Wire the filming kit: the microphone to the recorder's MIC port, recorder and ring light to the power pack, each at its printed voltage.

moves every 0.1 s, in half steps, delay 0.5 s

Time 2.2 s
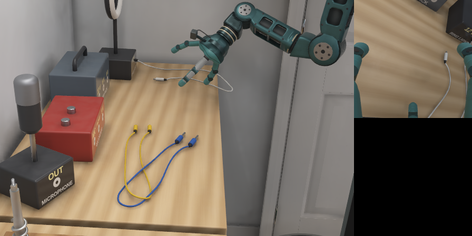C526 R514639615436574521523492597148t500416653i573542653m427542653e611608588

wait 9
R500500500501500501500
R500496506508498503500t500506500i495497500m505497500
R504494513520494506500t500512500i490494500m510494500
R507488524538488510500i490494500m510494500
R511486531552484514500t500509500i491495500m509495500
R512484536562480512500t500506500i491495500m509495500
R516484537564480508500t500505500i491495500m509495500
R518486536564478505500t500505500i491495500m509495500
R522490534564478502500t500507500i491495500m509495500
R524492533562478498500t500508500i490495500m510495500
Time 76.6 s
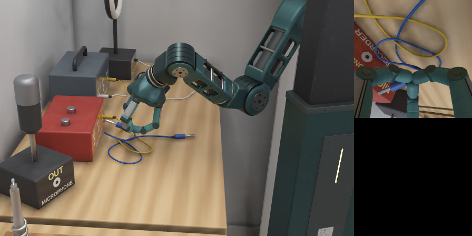C526 R476650529470595490550507414002t500490636i506504635m490506637e550630551

R500502500500500497500
R500500500
hold
hold
R497500494
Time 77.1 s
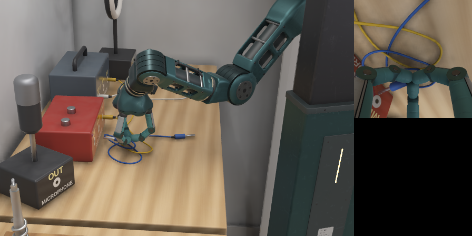C526 R475656529493600501551504414002t500491636i506503635m490506637e541621547

R493500487
R488498481
R486498480
R486498486
R487498493
R487500498
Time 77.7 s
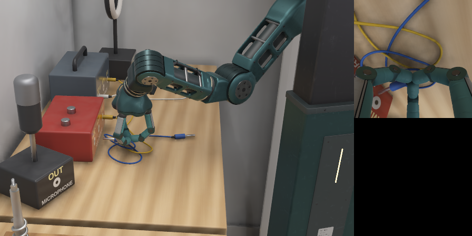C526 R475656528493600500551503414002t500491636i506503635m490506637e541621547

R489500500
R487498501
R486498500
R483496500
R482496501
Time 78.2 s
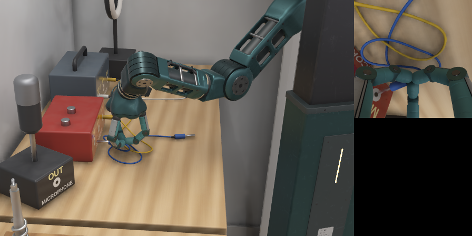C526 R472656524493600500551503414002t500491636i506503635m490506637e538617544

R480498500
R477498500
R475498500
R472498500
R470498498
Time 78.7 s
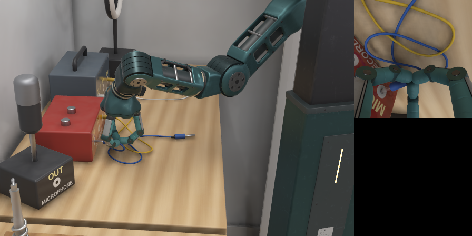C526 R468656524493600500552503414001t500491636i506503635m490506637e535614544

R473500498
R480498500
hold
hold
hold
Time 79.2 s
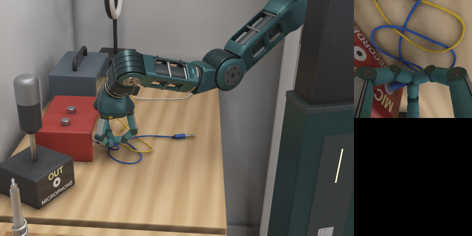C526 R464655524494600500552503414001t500491636i506504635m490506637e532610543

hold
hold
hold
hold
hold
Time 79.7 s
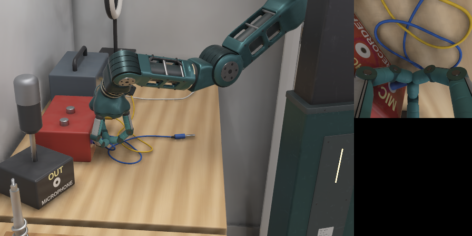C526 R462655524494600500552503414001t500491636i506504635m490506637e530608542

R497498503
R500498503t500500498i500500499m503498497
R506498503t500494500i506504501m497502499
R508498503t500490500i510506501m494504499
R511498503i510506502m493504500
R513494502m494503500
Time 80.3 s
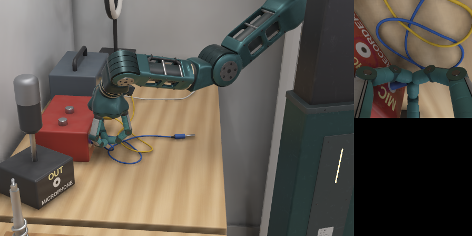C526 R461655523493600500552503414001t500491636i506503635m490506637e530607542

R513488499m497501500
R514482497
R513484499
R510488502m501500500
R506492500
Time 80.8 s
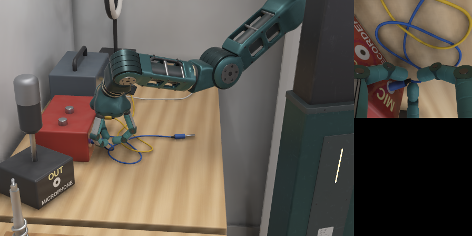C526 R463655524493600500551504414020t500481637i516509636m484510637e532610543

hold
hold
hold
R499498501
R500490500e499488499
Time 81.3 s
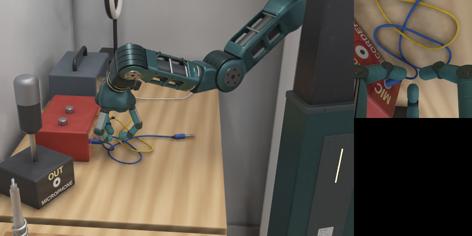C526 R466651524493600500551503414022t500480636i517510637m483510636e533611543

R500476500e500476500
R500464500e500462500
R501456501e500456500
R501446501e499450499
R500442500e497450497
R500446500e497452497
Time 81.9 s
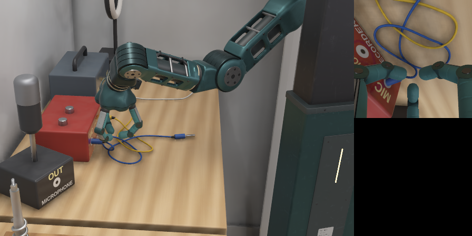C526 R466650524493600500551503414022t500480636i517510637m483510636e533610543

R500454500e499454499
R500458500e500454500
R500454500e500454500
R501456501e500456500
R501454501e500454500
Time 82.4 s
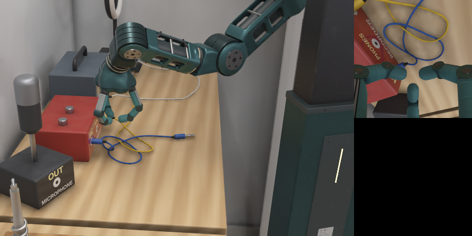C526 R466638524493600500552503414022t500480636i517510637m483510636e533599543

R500452500e500452500
R500454500e499452499
R500454500e499454499
R500458500e500456500
R500456500e500456500
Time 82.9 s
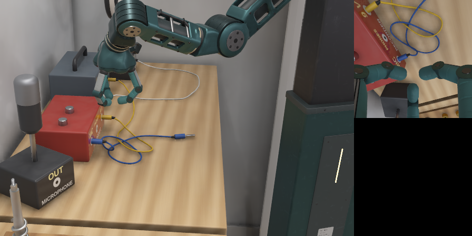C526 R466625524493600500552503414022t500480636i517510637m483510636e533585543

R503458500e500456500
R503464500e501458501
R500476500e501466501
hold
hold
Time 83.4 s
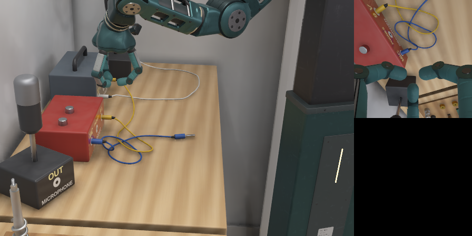C526 R466614524493600500551503414022t500480636i517510637m483510636e533575542

hold
R500496500
hold
hold
R501500499496504504500
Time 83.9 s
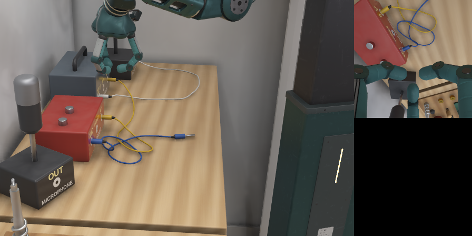C526 R466606524493600500551503414022t500480636i517510637m483510636e533566543

R501504499487506510500
R503510500474514519500
R506516500461522526500
R507520502456530526500
R507524502453534520500
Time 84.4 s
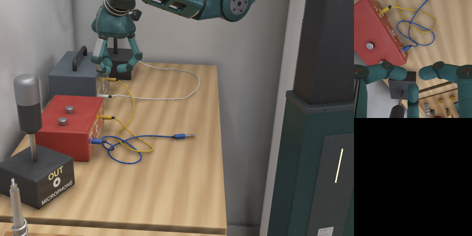C526 R466606524493600500551503414022t500480636i517510637m483510636e533566543

R508528500452538516500
R508532500447542512500
R511534503448546506500
R514536506448550501500
R517536509449552496500
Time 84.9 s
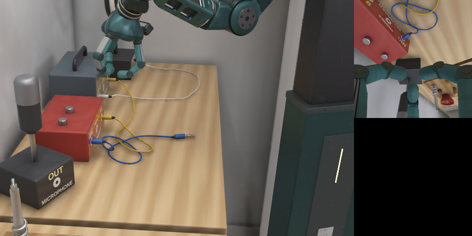C526 R466609523475594478538489408022t500480636i517510637m483510636e541578550

R518536513451552492500
R517534514456548489500
R517532514462546487500
R518534516463546485500
R521534519465546484500
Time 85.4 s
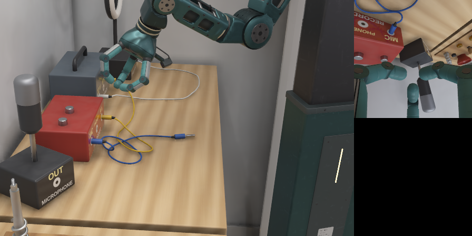C526 R468617523453575453505449414022t500480636i517510637m483510636e552589561

R524534519466546482500
R524532519466546480500
R527534522468548478500
R529536522468550475500
R532536519469550474500
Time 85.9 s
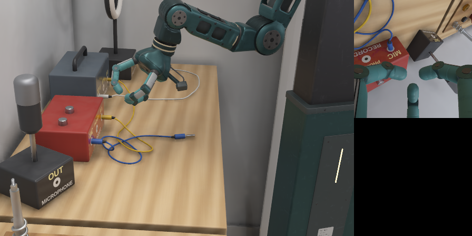C526 R473627527436561452463422450022t500480636i517510637m483510636e563595569

R532536519471548473500
R536538520471550470500
R539540520471552467500
R541540519472550463500
R539538518475548463500
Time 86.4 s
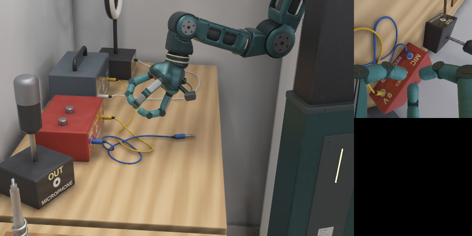C526 R479635532430561463438422491022t500480636i517510637m483510636e570598572

R542538515477548461500
R542538512477546461500
R535530510482536467500
R524520507488524479500
R511510503495512489500
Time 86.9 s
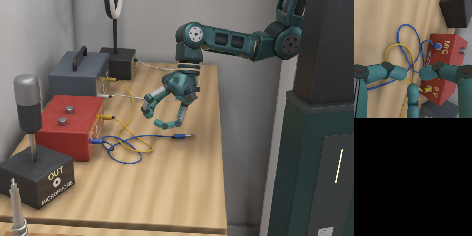C526 R488645537435572477426447540022t500480636i517510637m483510636e576599575

hold
R500500500500500500500
hold
hold
R500500503503500494500
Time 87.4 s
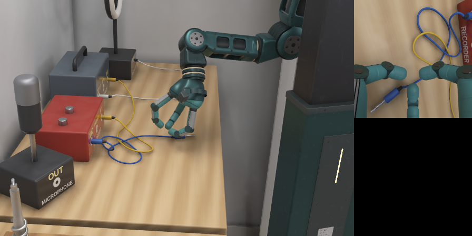C526 R498654540452586483435478572022t500480636i517510637m483510636e579600577

R503504506506500486500
R501510510509500475500
R504518516512500463500
R503520520513502456500
R505520523516502454500
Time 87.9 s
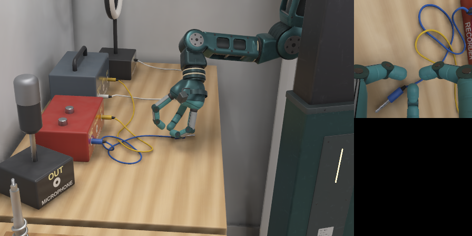C526 R499654540453587483436480574022t500480636i517510637m483510636e579600577

R505518520513500459500
R504518516510500468500
R504520510506500480500
R503518503503500492500
R501516501501500499500
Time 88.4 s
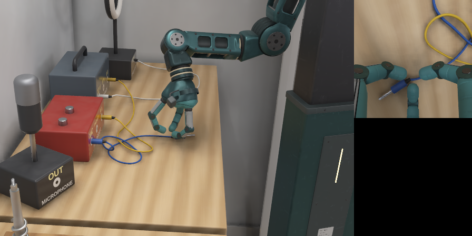C526 R501658544480598493432491573022t500480636i517510637m483510636e567597574

R500510500t500502500i498499500m501499500
R500506500t500505500i495497500m504498500
hold
Rt500505500i495497500m504498500
Rt500499500i498499500m501500500
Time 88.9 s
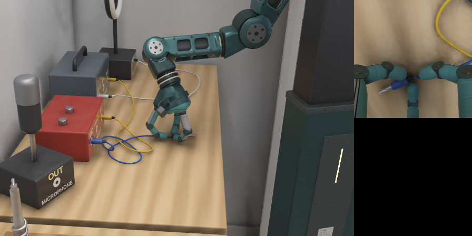C526 R502663547500600500431501572022t500480636i517510637m483510636e553591572

Rt500502498i497498497m504498497
Rt500505496i493496494m508495494
Rt500510494i489493491m513492491
Rt500508496i491495494m510494494
Rt500503499i496498498m505497498
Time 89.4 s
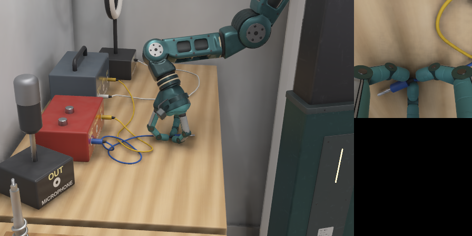C526 R502664547500600500431500572013t500485637i512507637m486508637e553591572

Ri497498499m504498498
Rt500503499i496498498m505497498
Rt500504498m505497497
Ri495497497m506497497
R500496500t500505498m506496496
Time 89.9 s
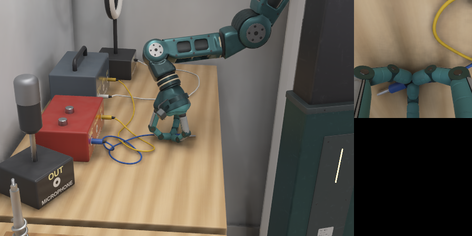C526 R502664547500600500431500572003t500489634i507504633m491505634e553591572

R500490500
R500482500501498501500t500505497i494497496m507496496
R500476500503494503500
R497474500503484509500t500505497
R493476501504474516500i495497497m506496496
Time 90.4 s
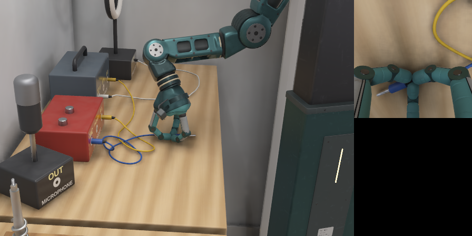C526 R502664547500600500431500572003t500489635i507504634m491505635e553591572

R493480501507468524500
R494484503507468530500t500504497
R494486503507468533500t500504498m505497497
R491486503508468534500i496498497
R491488503511468534500
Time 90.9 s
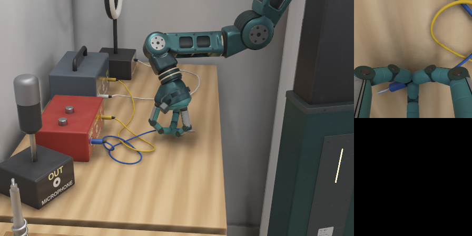C526 R501659548494600501424494565003t500489636i507504635m491505635e556592572

R490488504514470531500i496498498
R490488501517470529500i497498498
R487488501519470526500t500503498m504498497
R486490503524468522500m504498498
R484490504528466515500
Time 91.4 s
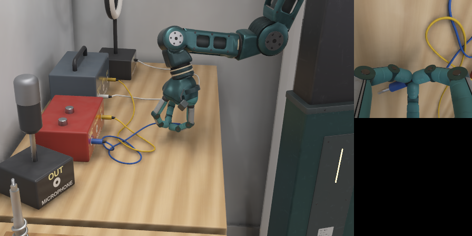C526 R498655548468595502414470542003t500489636i507504635m491505636e564596572

R482488504531464509500i498499498
R480488503533464502500
R480488503533464499500i498499499
R482490504531466498500t500503499m503498498
R482490504530464496500
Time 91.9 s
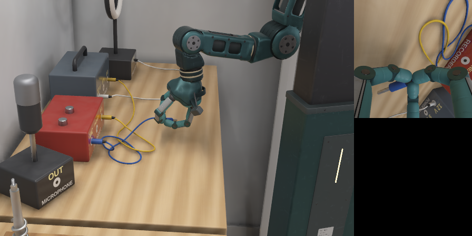C526 R495652549446584505417446510003t500489636i507504635m490505636e572598572

R482492504530462493500
R482490504530460493500t500502498m503498498
R480492505530460493500t500502499i499499500m503498499
R479492504528458495500m502499499
R480492503526458495500t500502499i499500500
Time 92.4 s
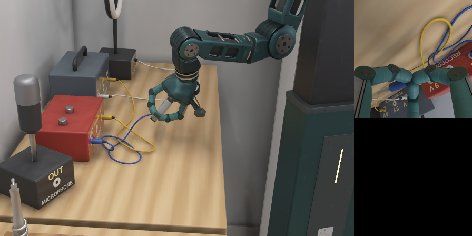C526 R489648550442581510422449464003t500489637i507504636m490506636e568597568

R482492504523458495500
R483492505521460496500m502499499
R483494505521458496500
R483494505521458496500t500501499
R483494505518456496500
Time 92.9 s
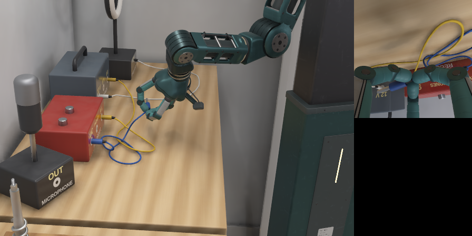C526 R484647551443582510438465429004t500489637i507504636m490506637e565595565

R484492504517456497500
R486492505516454502500i500500499
R486494505515454504500
R487494507514456506500
R490494504511460506500
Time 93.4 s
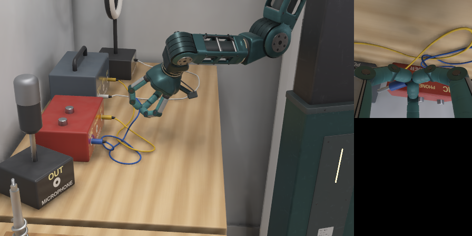C526 R480645552444583504469483406004t500489637i507504636m490506637e565595565

R491494503508468506500t500502499
R494496503507478504500i499499500
R496498501504488504500
hold
hold
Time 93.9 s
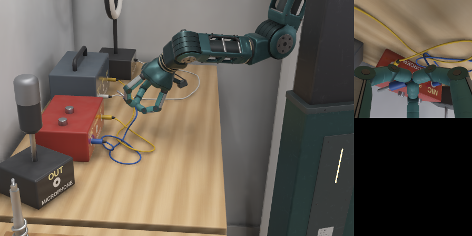C526 R476643553443582492509497400004t500488637i507504636m490506637e569597568

hold
B499500500
B493500498
B483500494
Rt500501499i500500499 B473500490
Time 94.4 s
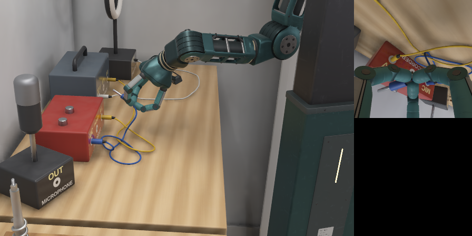C526 R475642553442581487523501403004t500489637i507504636m490506637e572598571

R503498492 B463500487
B455501485
R503498494501500499500 B447501482
R500500497t500502499i499499500 B440501481
Ri498499499m503498498 B435501480
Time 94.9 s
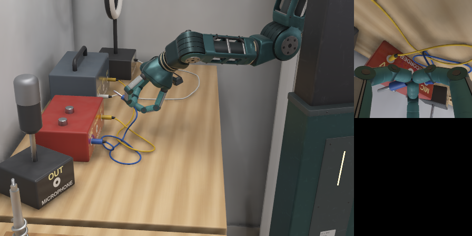C526 R476643551442581488522501402004t500489637i507504636m490506637e573598568

R499500499 B432501478
B430502477
Ri499500499 B428502476
Rm502499499 B429502477
B431501479
